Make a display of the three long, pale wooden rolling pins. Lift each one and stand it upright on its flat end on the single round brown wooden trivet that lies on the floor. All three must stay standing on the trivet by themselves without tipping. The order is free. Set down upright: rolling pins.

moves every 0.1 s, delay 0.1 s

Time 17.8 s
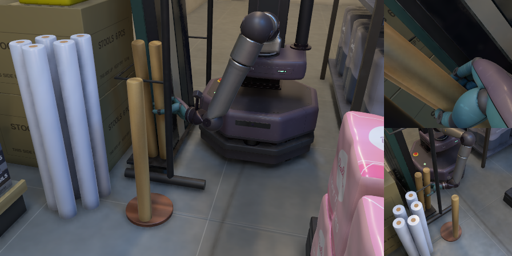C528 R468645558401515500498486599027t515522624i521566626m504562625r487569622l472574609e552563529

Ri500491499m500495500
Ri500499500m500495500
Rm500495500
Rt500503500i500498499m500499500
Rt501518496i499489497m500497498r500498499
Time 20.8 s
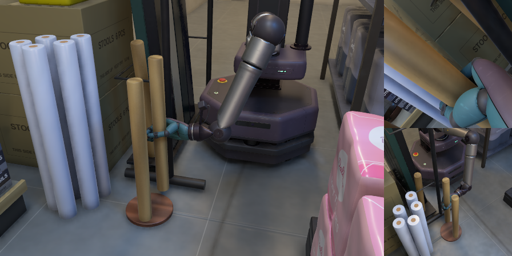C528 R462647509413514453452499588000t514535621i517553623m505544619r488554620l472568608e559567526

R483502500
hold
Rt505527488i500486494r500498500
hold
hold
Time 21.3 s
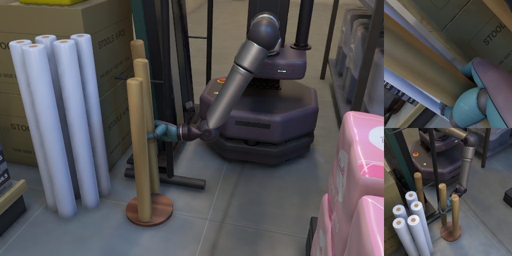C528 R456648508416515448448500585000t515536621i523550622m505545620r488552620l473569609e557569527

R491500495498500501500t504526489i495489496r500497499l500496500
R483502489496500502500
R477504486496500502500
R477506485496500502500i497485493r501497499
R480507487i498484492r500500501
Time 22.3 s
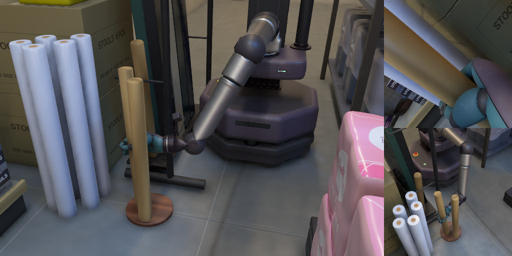C528 R445653501415507448448503585000t516536621i518552623m505545620r489547618l472565609e548581528

hold
hold
Rt502525490i499488496r500499500l501498500
R500499500
R502499498502500502500
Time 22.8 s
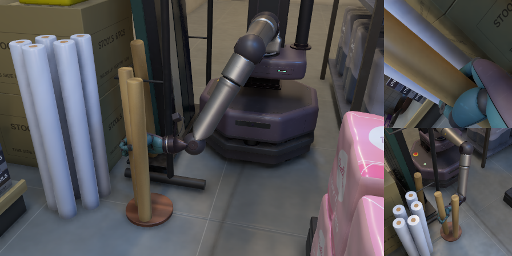C528 R445654500415508447447505585000t517537620i520550622m505545620r488549619l473564609e548580528

R505500495503500503500t502525490i502485494
R507500493503500503500
R506500494503500502500
Rt502524490r500499500l499499500
R501500499501500501500
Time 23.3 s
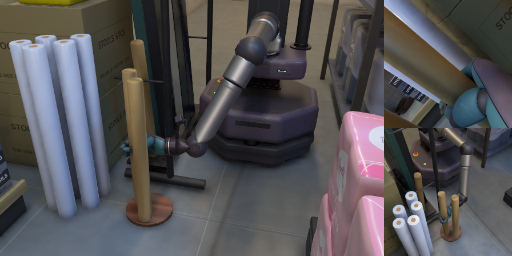C528 R446653498415507448447499585000t515537620i517551623m505545620r488548619l473563609e549582528

Rt502524491i503486494r500497498l499498500
hold
hold
R500499500500500499500t501522491i497492497l501497499
Ri496494498l501496499
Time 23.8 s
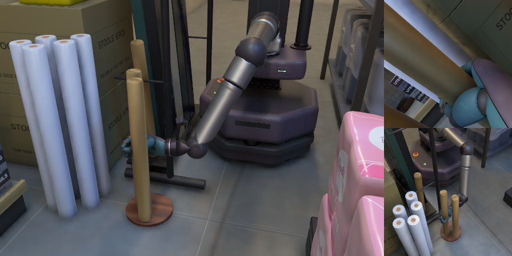C528 R447654498415507448447499585000t516539620i524548622m505546620r488545618l472562609e549583528

hold
Rt501520492i497490495l501498500
R501500500500500501500t501516494i498490496
Rt500507498i500496499l501499500
Rt500499500i502501501m500501500r500501500l500501500
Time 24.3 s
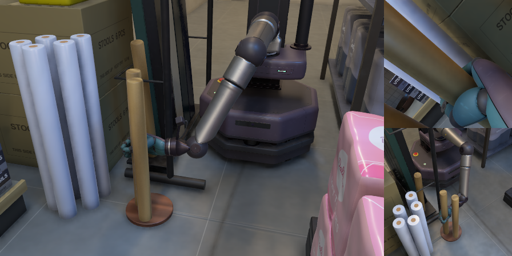C528 R447654498415507448447498585000t515539620i520550623m505546621r488545618l472561609e549583528

Rt500498500i501503500m500503500r500503500l500503500
Rt500497500i501504500m500505501r500505500l500503500
Rt499484502i501517501m500516502r499520502l500511500
Rt499470503i501530501m500528504r499532504l500517501
Ri499528501r499528503l500516501
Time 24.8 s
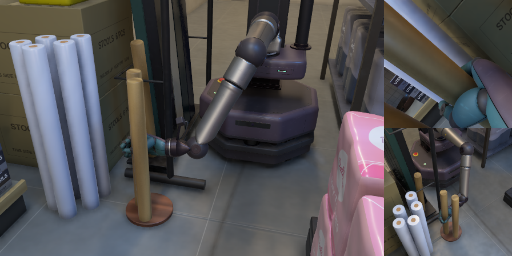C528 R447654498415507448447498585007t515533621i523558624m505552622r488552618l472566609e549583528

Rt500489501i498514500m499518502l501509500
Rt500500501i498502501m499509501r500507500l501506500
Rt500503501
Rl500502500
Rm500501500
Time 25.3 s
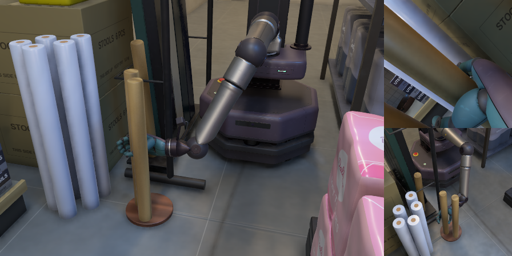C528 R447654498415507448447498585056t515511624i521582625m504581625r487582621l472584610e549583528

hold
hold
hold
R505499504t500497500i500503500m500504500r500504500l500503500
R511499507500500501500
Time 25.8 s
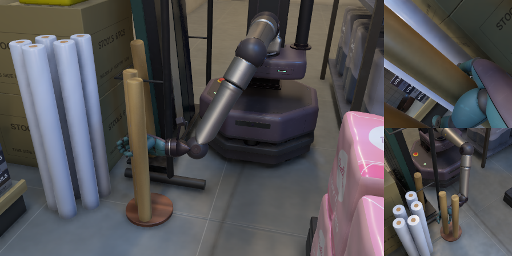C528 R447654498415507448447498585055t515511625i521582626m504582625r487582621l472584609e549583528

R515499509l500503500
R516499510
R516499511
R517499510
R519498510499501500500
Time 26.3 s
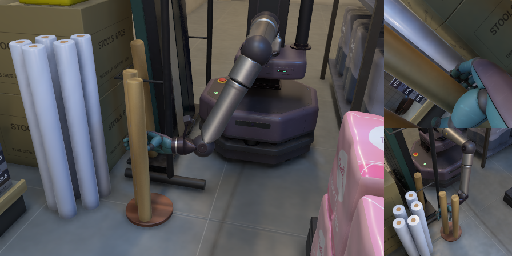C528 R454654502415506448447498585061t514509625i521585626m504585625r487586621l472588609e554580526

R521496511500502499500
R524495511500503499500
R527492512500504499500
R535488511500507499500
R541483512500509498500
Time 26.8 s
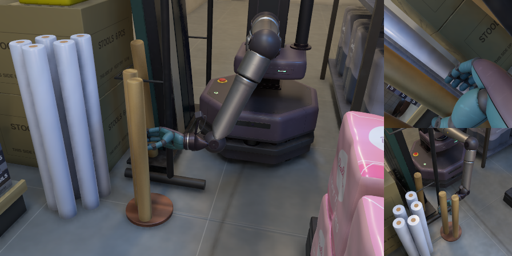C528 R465652507413507451451498587061t514509625i521585626m504585625r487586621l472588610e561573525

R543480512500511498500
R541477513499512497500e519469503
R538475514499512497500
R535473517499512497500
R532472523500512497500
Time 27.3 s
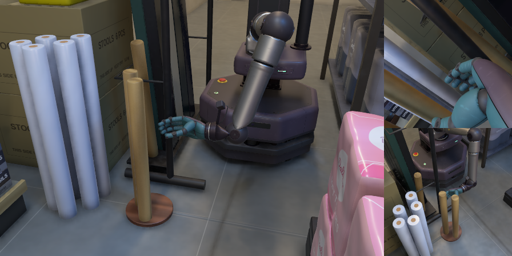C528 R481643513407511465465500594061t514509625i521585626m504585625r487586621l472588610e568561526

R528470527500512497500
R523470531499512496500
R517470534499511496500
R512469539499510496500
R507467543499510496500
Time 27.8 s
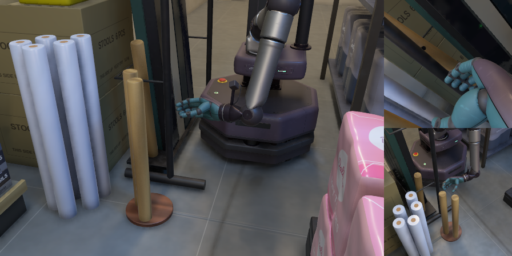C528 R494629528403517483483503599061t514509625i521585626m504585625r487586621l472588610e571540534

R502465546499509496500
R496464547499508496500
R490465546500507496500
R484466543500506496500
R479469537500504496500
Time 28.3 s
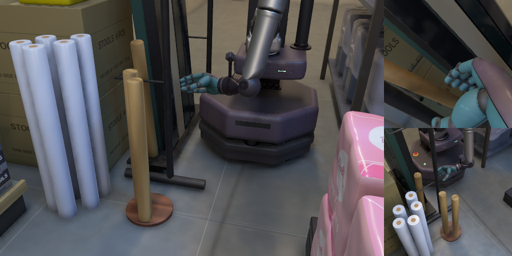C528 R494615547403522494495504600061t514509625i521585626m504585625r487586621l472588610e568524545

R475470531500503496500
R473474523500501496500
R474478515501500497500
R482487508
hold
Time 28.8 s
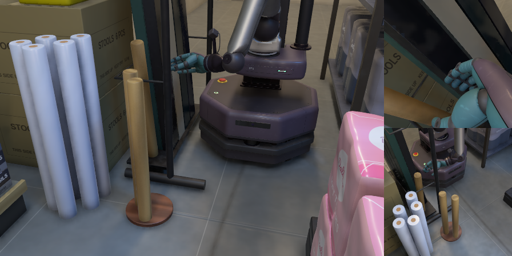C528 R483602560404529497498504600061t514509625i521585626m504585625r487586621l472588610e564512558

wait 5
R500500500
hold
hold
R491493501495500498500
R482486500491501496500
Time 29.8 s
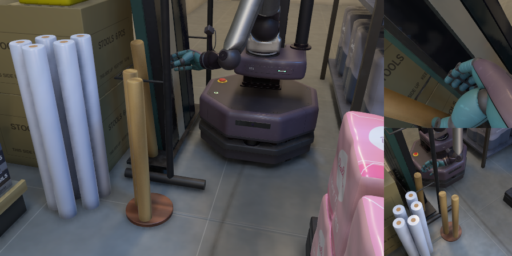C528 R481601560404529497498503600061t514509625i521585626m504585625r487586621l472588610e563511559

R473481499488500494500
R468481495488498494500
R466484493492495495500
R467488490496492496500
R473493492500491498500
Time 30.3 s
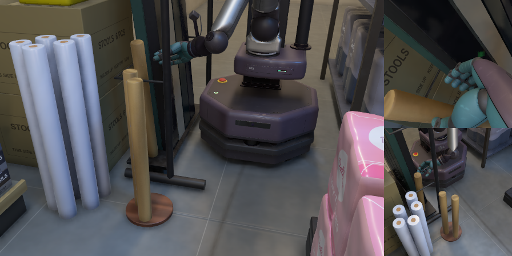C528 R468594558407536490496519598061t515509625i521585626m504585625r487586621l472588610e560505570

R479496494502490499500
R485499496504491500500
R489500498504492500500
R492500499504493500500
R494500500504493500500
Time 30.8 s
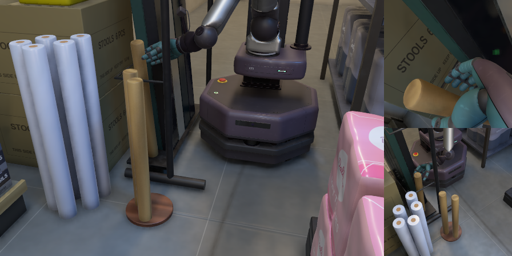C528 R460593555410538478483515597061t515509625i521585626m504585625r487586621l472588610e558505571

R496501501504493501500
R497502501504494501500
R497502501504494501500
R497502501504494501500
R497502502504494502500
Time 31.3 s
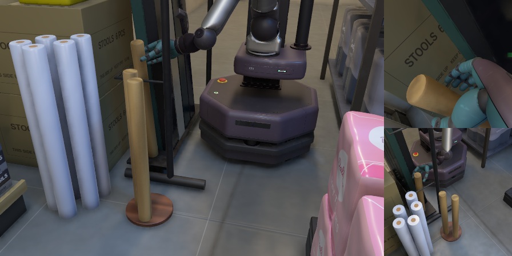C528 R458594555412539472473509596061t515509625i521585626m504585625r487586621l472588610e558505570

R498502502504494502500
R498502501504494502500
R498502501505494502500
R498503501505494502500
R498503501504494502500
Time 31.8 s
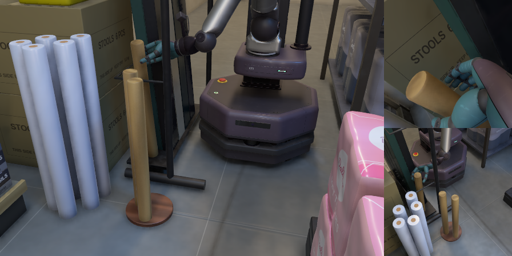C528 R457595555414538467465502594061t515509625i521585626m504585625r487586621l472588610e557506569

R498503501504494502500
R497503500504494502500
R494503499504494502500
R492504497504494502500t500504500i500496500m500495500r500495500l500496500
R489504495503495502500
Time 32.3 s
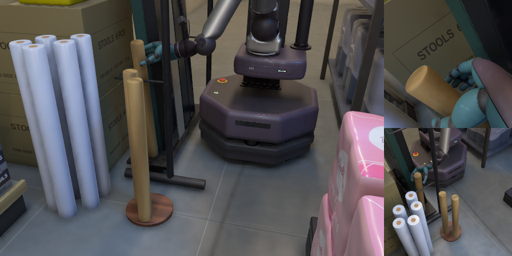C528 R455597555416538461456494589061t515509625i521585626m504585625r487586621l472588610e556508567

R487504493502496502500i500496500m500495500r500495500
R489502495t500504500i500495500m500495500r500495500l500497499
Ri500495500m500495500r500495500l500496500
Rt500504500i500495500m500495500r500495500l500496500
Rt500504500i500494500m500495500r500495500l500495500
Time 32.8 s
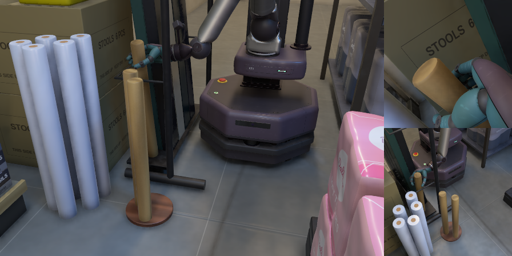C528 R451598552418538458451490587047t515515625i521577626m504577625r487577621l472581609e553510564

Rt500504500i500494500m500495500r500495500
Rt500505500i500494500m500495500r500495500l500496500
Rt500505500i500494500m500495500r500495500l500495500
Rt500505500i500494500m500495500r500495500l500495500
Rt500505500i500494500m500495500r500495500l500495500
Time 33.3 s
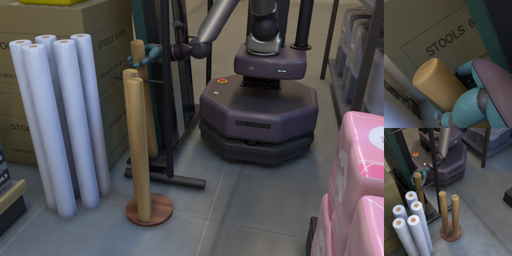C528 R451598552417538458451490587032t515521625i521568626m504569625r487570621l472574609e553510564

Rt500506500i500494500m500495500r500495500l501500500
Rt500501500i500493500m500495500r500501500l500501500
Ri500493500m500495500
Rt500500499i500499499m500495500
Ri500499499m500495500
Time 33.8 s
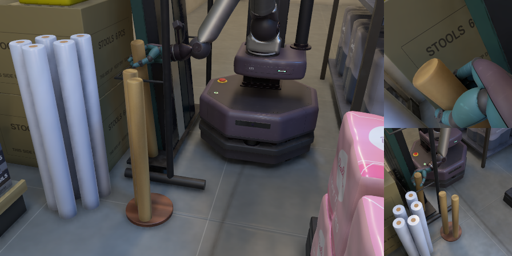C528 R451598552417538458451490587025t515522625i521561627m504562625r487568622l472573609e553511564

Rm500495500
Rm500494500
Rt500504499i500497499m500498499r500499500
Rt502521495i499489496m501496497r501497499l500499500
Rt504535487i499482492m501493495r501495499l500498500
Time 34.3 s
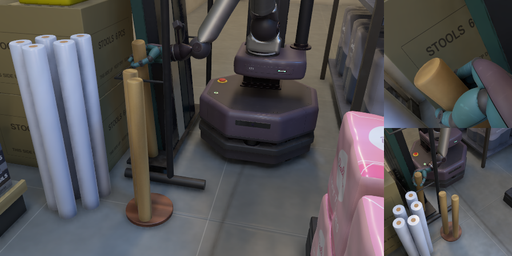C528 R451598552417538458451490587018t515524624i521559625m504555625r487568622l472573609e553510564

Rt505538483i499480491m501491495r501495499l500497500
R504498501t503527488r500496499l501495500
R512494502499499500500t502524490i499485494r500497499l501494499
R521489504498499501500r500497500
R530485505497499501500t502526488i497488495r500498500
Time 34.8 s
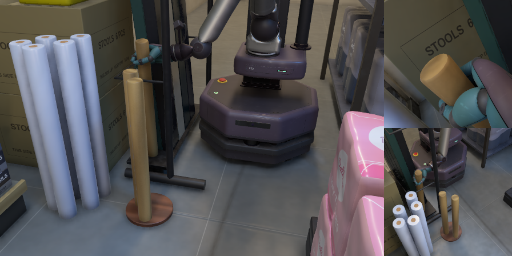C528 R453597553418537457451491587000t516536621i525550621m505548621r488562620l473573609e555509566

R537482505496500501500t503528487i494491497m500498500r500498500
R543482505495500501500
R547483504495499501500
R549487502496498501500t505526489i499485494m500498499r500498500l500495500
R549490498496498501500i501486494l500496500
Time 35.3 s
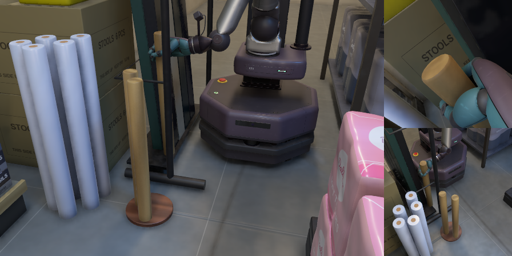C528 R472590554417532453450496587000t514537620i519553623m505547621r488560620l473569609e566500578

R548495490497498501500i501484493r500498500
R545499480497497501500
R539504467498496501500i497488495r500498500l499496500
R530508457498495501500i495492497
R518510451498494500500e508513471
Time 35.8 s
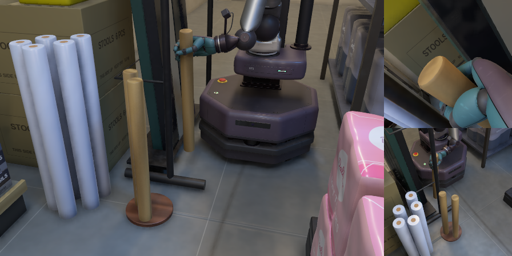C528 R490589548419528449447499585000t515536620i525549621m505546621r488557620l473570609e571499580

R507511449499493500500i497489496r500498500l501495499
R496511449500492500500
R488512450500491500500
R480512454500490500500t505525489i500486494r500498499l501497500
R475512460500489500500
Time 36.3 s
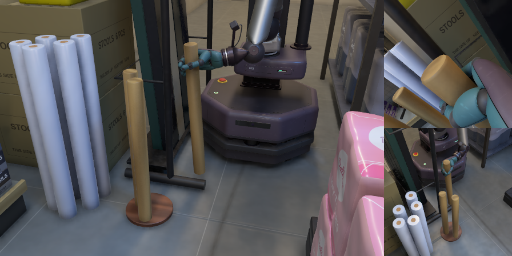C528 R493594524424525440438500578000t515537620i519553622m505546621r488555620l473566608e572506565

R471511466500489500500
R470509471500490500500l499498500
R473508476500491500500
R478506483500493499500t503524489l499497500
R487503491
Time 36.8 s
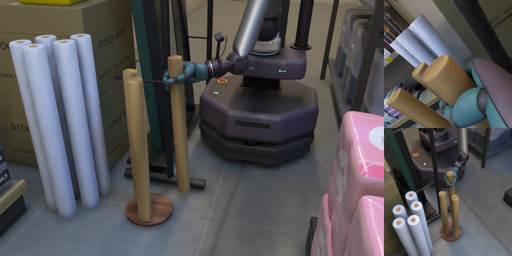C528 R480600506435524428425500567000t515537620i517551622m505546621r488553619l472565609e565515554

R494499497501498499500t503524490l499496499
R499498501
hold
hold
hold
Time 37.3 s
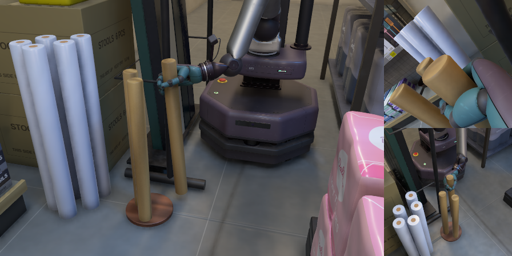C528 R478601505437524426424500565000t515537620i517551622m505546621r488553619l471563608e564515554

hold
R500498501t502524490l500496500
hold
hold
hold
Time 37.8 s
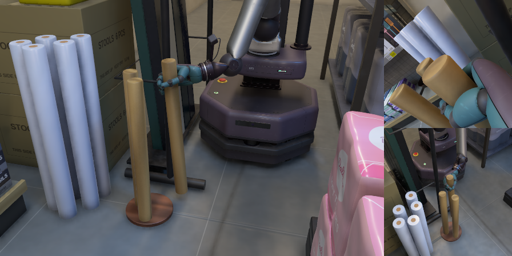C528 R478600505437524426424500565000t515537620i517551621m505546621r488553619l471563609e564515554

R494500493499500501500
R488501484498500504500t501524490l500495499
R483503479498500505500
R483504478498500505500
R485506481498500503500
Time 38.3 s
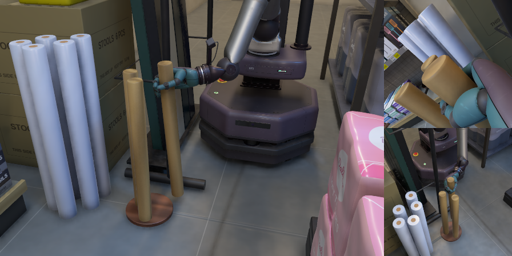C528 R475601500436520426424498565000t514537620i517551621m505546621r488553619l471562609e563519550

R488508485499500502500
R492508491
R496507495
Rt501523491l500495499
R500501500
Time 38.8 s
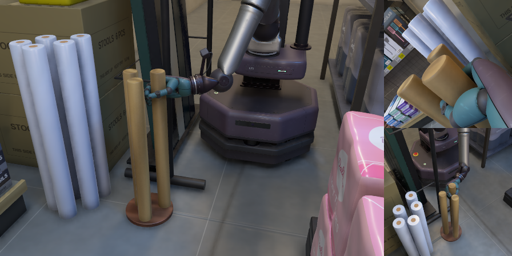C528 R469605494436516425424496565000t514537620i517551621m505546621r488553619l471562609e559527544

hold
hold
R500500501500500500500t500512496i502493498l500498500
Rt500501500i500501500l499500500
Rt500498500i499502500m500502500r500502500l500502500
Rt500497500i498504500m500505500r500505500l500503500
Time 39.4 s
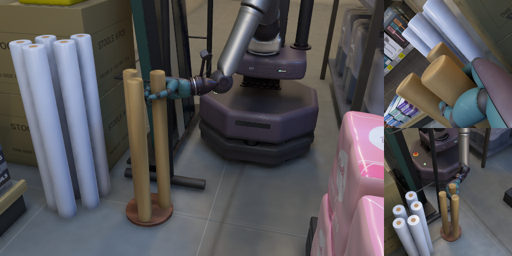C528 R469605494435516425424496565001t514533621i518552622m505546621r488554619l470563609e559527544

Rt500490501i499513502m500518502r500513501l500510500
Rt500473502i500524503m500529504r500526502l500522501
Rt501473502i500525503m500526504r500524502l499520501
Rt501484501i503519501m500521502r500515501l501514500
Rt500497501i503510501m500513501r500508500l502505499
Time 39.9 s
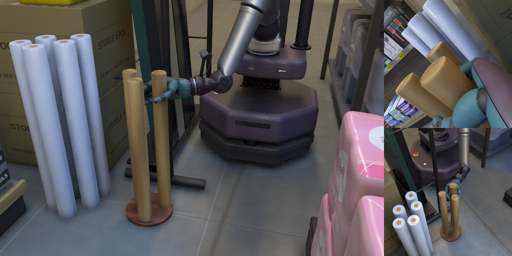C528 R469605494435516425424496565057t515506624i518580625m505578625r488581621l470586610e559527544

Rt500502501
hold
Ri501501500
R502499503t500499500i501502500m499502500r500502500l500501500
R507499508
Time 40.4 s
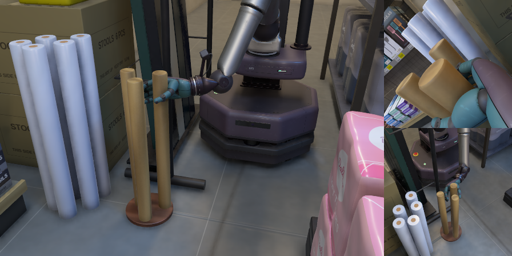C528 R469605494435516425424496565062t515508625i521585626m505585625r488585621l472588609e559527544

R511499513t500498500i500502500m500502500r500503500l500502500
R514499515
R514499517500499500500t500497500i500502500m500502500r500503500l500502499
R515498517t500498500m500502500
R516497517500499500500t500497500i500503500m500503500r500502500l500502499
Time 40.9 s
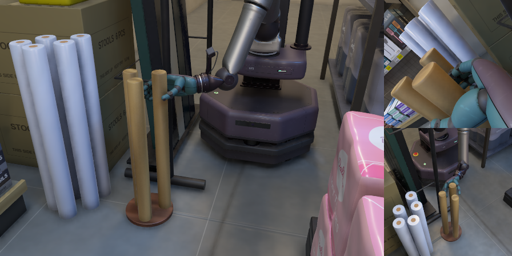C528 R475605500436516425423496564068t515505625i521588626m504588625r488589621l472591608e562523546

R517497516501498499500l500501500
R519495517501498499500t500497500i500503500m500503500r500502500l501500500
R521494517502497499500l500501500
R525491518502496498500t500497500i500503500m500503500r500503500l500503499
R529488519503494497500
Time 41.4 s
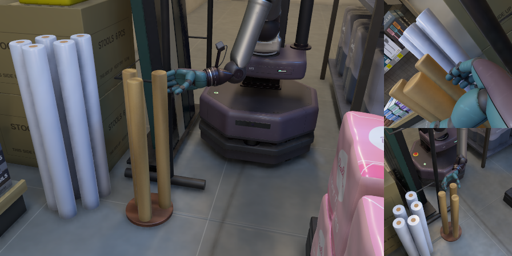C528 R485603508439519423421496561075t515502625i521592626m504592625r488592621l472593608e566517552

R529486518504493497500t500498500i500502500m500502500r500503500l500502499
R527486514504493497500
R520489510503495498500t500499500m500501500
R511493505502497499500
hold
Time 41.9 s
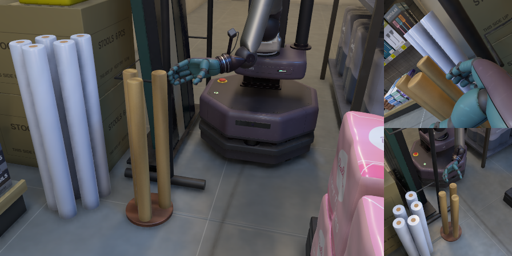C528 R496598513447525419416496554079t515499625i521594626m504594625r488595621l473593608e570508562

hold
hold
hold
hold
hold
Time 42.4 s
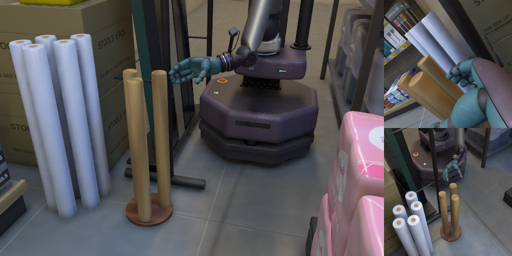C528 R496598514447526419416496553080t515499625i521594626m504594625r488595621l473593608e570507563

hold
hold
hold
hold
hold
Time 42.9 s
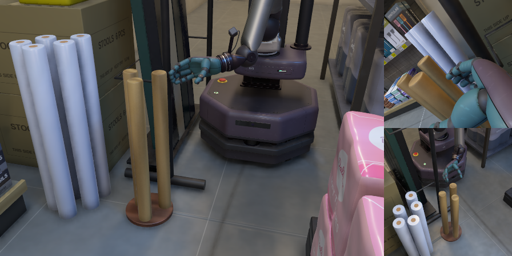C528 R496598514447526419416496553080t515499625i521594626m504594625r488595621l473593608e570507563

done
